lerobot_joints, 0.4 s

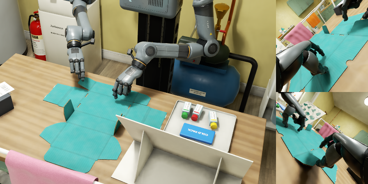R joints -18 45 -23 129 20 -24 12, 480 -174 56, 42 24 -87, 75 45 49, 29, tips 14 13 123, 26 75 125, 6 44 75, -13 40 67. L joints 2 23 -45 118 -9 -61 36, 486 31 26, 19 -6 -98, -92 33 -20, 26, tips 16 -17 124, 26 -75 125, 6 -44 75, -13 -40 67. Torso joints 653. Base. Camera 1553 477 1001, -73 -25 -64, -36 93 3
{"right_j1.pos": -18.0, "right_j2.pos": 45.4, "right_j3.pos": -22.7, "right_j4.pos": 128.6, "right_j5.pos": 19.8, "right_j6.pos": -23.9, "right_j7.pos": 12.1, "right_grip.pos": 30, "right_thumb_x.pos": 13.6, "right_thumb_y.pos": 13.4, "right_thumb_z.pos": 123.4, "right_index_x.pos": 26.1, "right_index_y.pos": 74.8, "right_index_z.pos": 125.2, "right_middle_x.pos": 5.6, "right_middle_y.pos": 43.5, "right_middle_z.pos": 74.8, "right_ring_x.pos": -13.1, "right_ring_y.pos": 40.3, "right_ring_z.pos": 66.9, "left_j1.pos": 2.0, "left_j2.pos": 22.6, "left_j3.pos": -45.0, "left_j4.pos": 117.9, "left_j5.pos": -9.3, "left_j6.pos": -61.3, "left_j7.pos": 36.0, "left_grip.pos": 27, "left_thumb_x.pos": 16.3, "left_thumb_y.pos": -17.1, "left_thumb_z.pos": 123.7, "left_index_x.pos": 26.1, "left_index_y.pos": -74.8, "left_index_z.pos": 125.2, "left_middle_x.pos": 5.6, "left_middle_y.pos": -43.9, "left_middle_z.pos": 75.1, "left_ring_x.pos": -13.1, "left_ring_y.pos": -40.0, "left_ring_z.pos": 66.7, "t1.pos": 653.4, "forward.pos": 0.0, "left.pos": 0.0, "turn_left.pos": 0.0}

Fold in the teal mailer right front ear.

{"right_j1.pos": -16.8, "right_j2.pos": 44.0, "right_j3.pos": -22.7, "right_j4.pos": 131.1, "right_j5.pos": 18.8, "right_j6.pos": -27.7, "right_j7.pos": 13.8, "right_grip.pos": 20, "right_thumb_x.pos": 25.2, "right_thumb_y.pos": 22.8, "right_thumb_z.pos": 123.4, "right_index_x.pos": 25.8, "right_index_y.pos": 75.0, "right_index_z.pos": 125.2, "right_middle_x.pos": 5.6, "right_middle_y.pos": 43.5, "right_middle_z.pos": 75.5, "right_ring_x.pos": -13.1, "right_ring_y.pos": 40.3, "right_ring_z.pos": 67.0, "left_j1.pos": 1.3, "left_j2.pos": 22.4, "left_j3.pos": -45.3, "left_j4.pos": 116.1, "left_j5.pos": -10.5, "left_j6.pos": -59.0, "left_j7.pos": 36.9, "left_grip.pos": 33, "left_thumb_x.pos": 21.6, "left_thumb_y.pos": -11.1, "left_thumb_z.pos": 124.6, "left_index_x.pos": 25.7, "left_index_y.pos": -75.0, "left_index_z.pos": 125.2, "left_middle_x.pos": 5.6, "left_middle_y.pos": -43.9, "left_middle_z.pos": 75.2, "left_ring_x.pos": -13.1, "left_ring_y.pos": -39.9, "left_ring_z.pos": 67.2, "t1.pos": 652.5, "forward.pos": 0.0, "left.pos": 0.0, "turn_left.pos": 0.0}
